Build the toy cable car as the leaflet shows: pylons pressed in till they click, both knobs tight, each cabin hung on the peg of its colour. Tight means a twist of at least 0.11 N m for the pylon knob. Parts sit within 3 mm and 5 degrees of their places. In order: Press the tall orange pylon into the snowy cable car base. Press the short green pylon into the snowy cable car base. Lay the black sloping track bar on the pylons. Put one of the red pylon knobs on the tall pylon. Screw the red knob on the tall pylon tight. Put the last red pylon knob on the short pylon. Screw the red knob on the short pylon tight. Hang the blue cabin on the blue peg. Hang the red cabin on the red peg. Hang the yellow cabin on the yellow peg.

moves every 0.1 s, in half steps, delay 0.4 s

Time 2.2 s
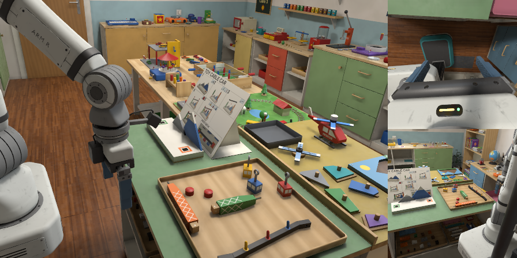C526 R464607390500600500551500414110e389498413

hold
B500500503
B500500511
B500500523
B500500539
B500500554
R499500503 B500500567
R499500503 B500500580
B500500592
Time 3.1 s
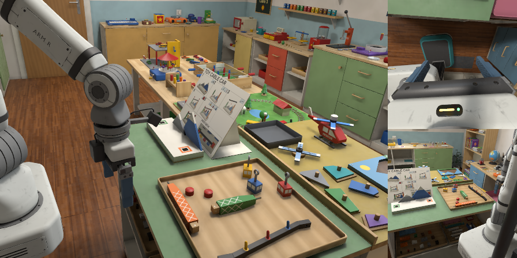C526 R464607392500600500554500416110e388498413

B501501602
R501500502 B500500609
R500500500500498500500 B501500614
B501501617
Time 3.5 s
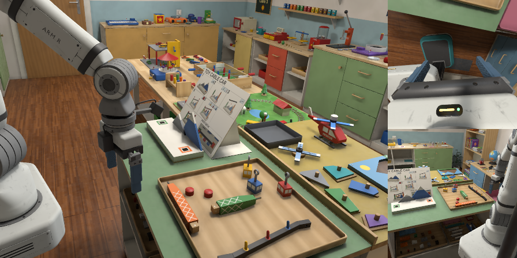C526 R465607406500600500565500424110e387498415

B500499620
B499499617
B502503610
B502501599
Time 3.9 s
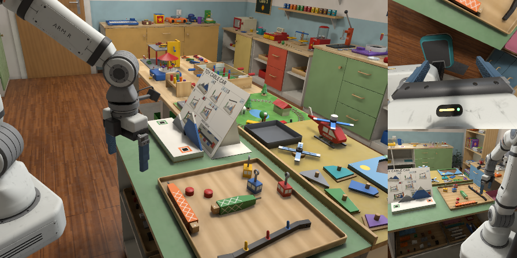C526 R463607427500600500581500441110e385498418

B498496584
B500500574
R496500508 B499502564
B497499553
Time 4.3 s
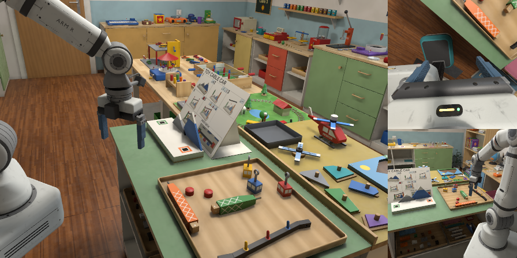C526 R454607450500600499593499463110e381498420

B499501539
R499500503500502500500 B500502526
B504501514
R505500494 B515501509
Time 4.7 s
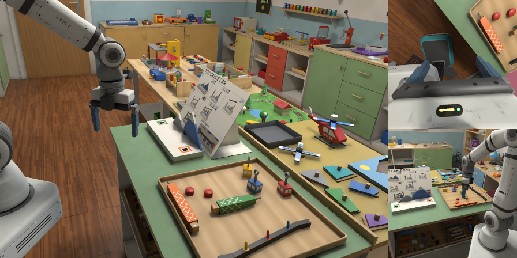C526 R449607459500600500597500477110e380498421

B527501506
B535500502
B538500501
B535500501
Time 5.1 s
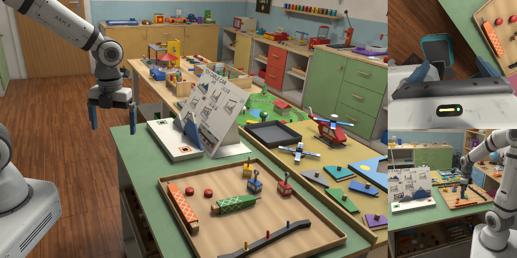C526 R446607464500600500598500481110e379498424

B526500501
B514500501
hold
hold
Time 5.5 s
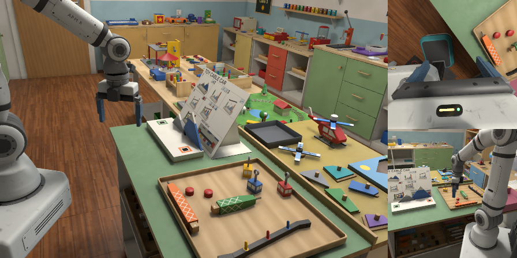C526 R449607480500600500598500481110e382498438

R500500500
hold
hold
R513512491500498500460
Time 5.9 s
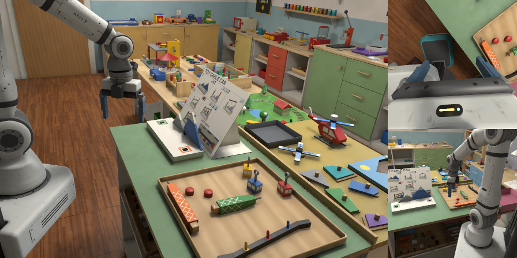C526 R449607483500600500598500481110e382498442

R529526483497496499460
R550544471494490499460
R568556461492482498468
R581564452489476498500
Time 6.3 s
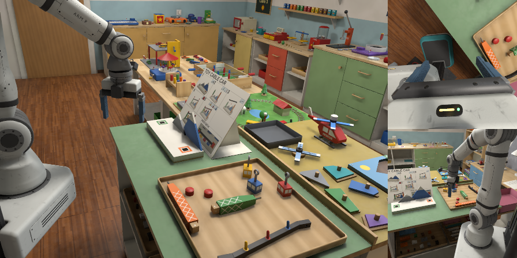C526 R450608482500600500598500482109e383498443

R589566449487472499500
R592564447486470497500
R592564447486468497500
R592566447485468496500
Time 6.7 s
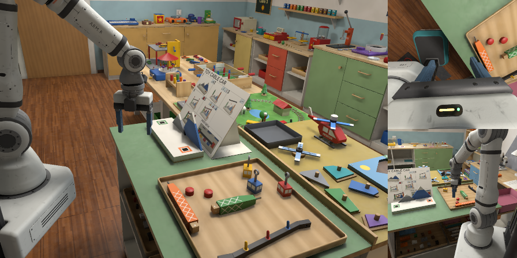C526 R463619474501600494600499493073e398500449

R591568448485468496500
R584574450486468497500
R576578451486470497500
R558572461489478498500
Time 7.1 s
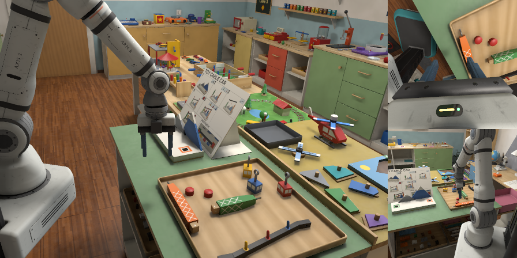C526 R483633463504599485599499516068e419507453

R539562471493484497500
R519546482
R508532490
R502516496499500498500
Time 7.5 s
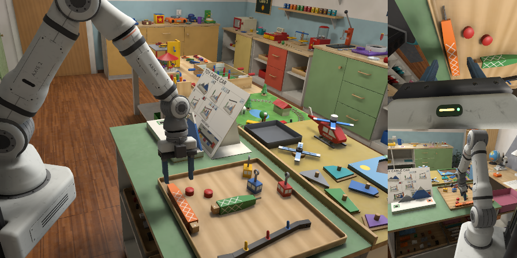C526 R498649453508597478593501535068e438517454

hold
hold
hold
R502510492
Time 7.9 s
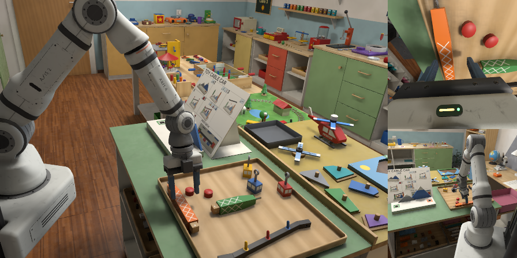C526 R501656450510597477592500539068e444522454

R503520483498498501500
R503522486
R501516494
hold
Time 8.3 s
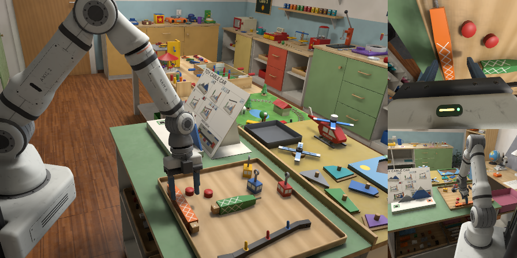C526 R501657450510597477592500539068e445522454

R500502500
hold
hold
R500500500500500500471
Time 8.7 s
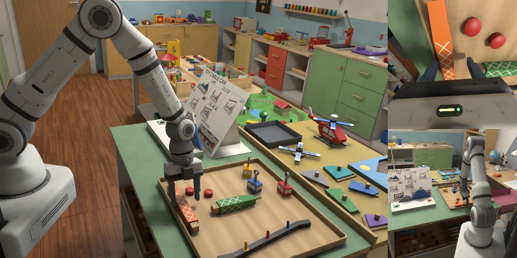C526 R501660448509597476592501539068e447524454

hold
hold
hold
hold
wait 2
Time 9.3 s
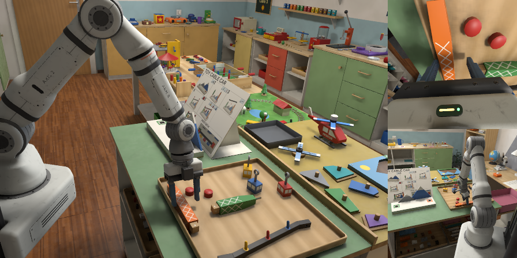C526 R501660448510597476592501539057e447524454

hold
R500504500
R500512500502500499500
R500518500
R500520500
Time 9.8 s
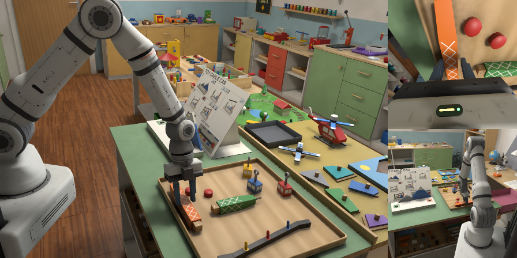C526 R501660448509597476592501539039e447524454

R500516500
R500512500
R500508500
hold
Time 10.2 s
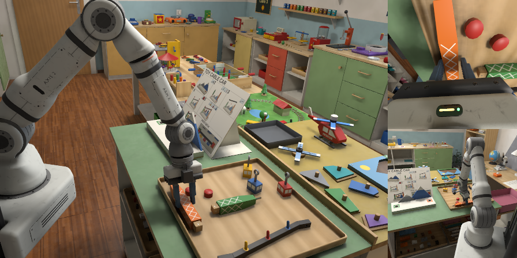C526 R501664448510597477592500539039e449526454

hold
hold
R500500500501500502462
hold
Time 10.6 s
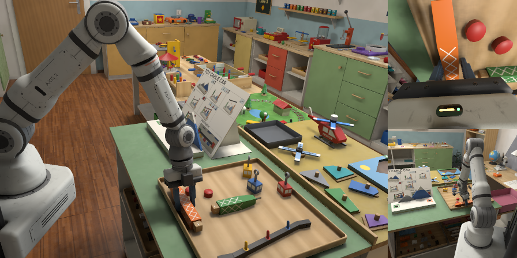C526 R501666448510597477592500539039e450527454

hold
hold
R500488500
R500468500
R498448511507500503500
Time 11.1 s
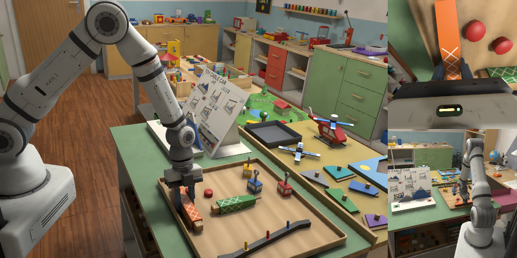C526 R501666448509597477592501539032e450527454

R496436529518500509500
R495434557533500516500
R494436584545500520500
R494440608553500524500
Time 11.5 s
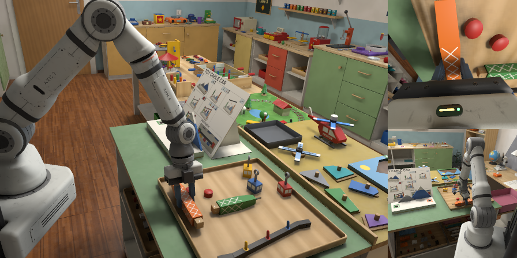C526 R501660449509597479592500539032e447524453

R494440627558500526500
R494440637561500526500
R492442638561498526500
R492444638561498526500
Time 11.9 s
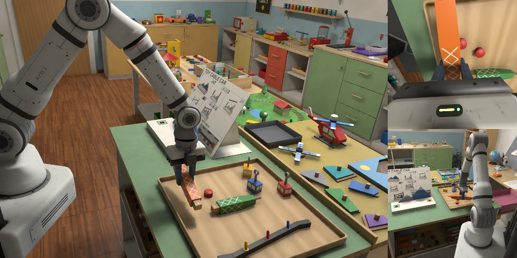C526 R499646465495600507592501539032e441519451

R492446638561500529500
R494448637562500528500
R494452637565500528500
R494464630566500530500
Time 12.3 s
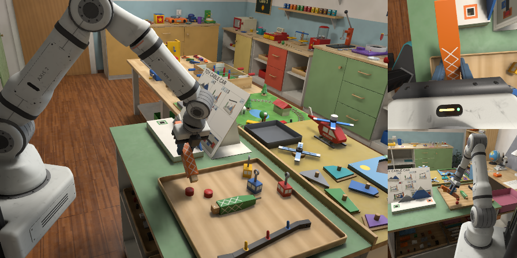C526 R498635494478585547591501541032e444521453

R497482613564500529500
R499502580550500524500
R499522542529500514500
R498526516
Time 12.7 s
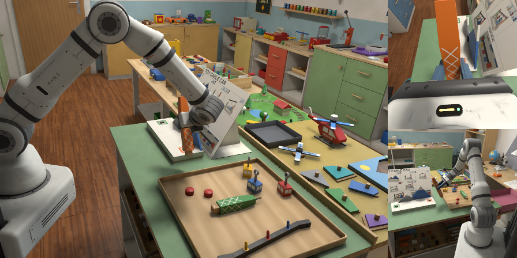C526 R497625522464550579591501541032e453531460

R499520503504502502500
R499512498
R499506498
hold
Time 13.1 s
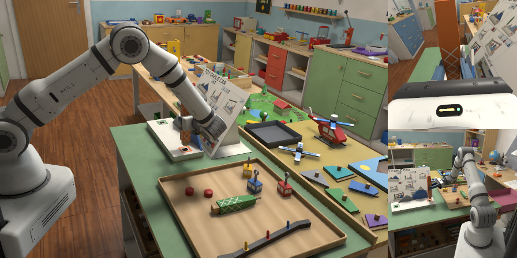C526 R497628534459525588591501542032e461543465

hold
R500506500
R503512501501498497500
R503514501
R500514500
